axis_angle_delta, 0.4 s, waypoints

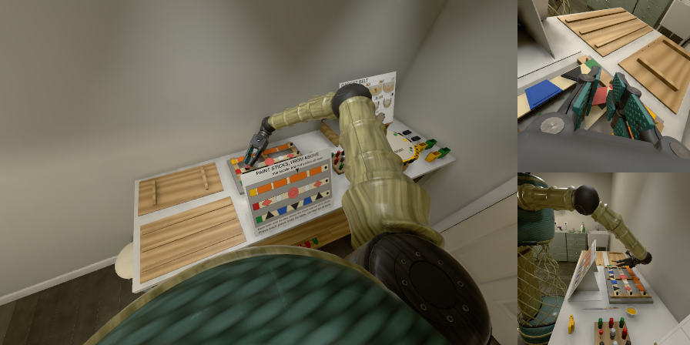R 752 -299 97, -43 75 -50, 87 50 0, 21. Base. Head -27 50. Camera 119 -36 817, 58 -29 -76, -45 -89 0

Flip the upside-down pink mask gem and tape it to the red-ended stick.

position: 0.1 0.6 1.1; rotation: -0.91 -0.38 0.18 1.5; gripper: 2.0
base: 0.0 0.0 0.0
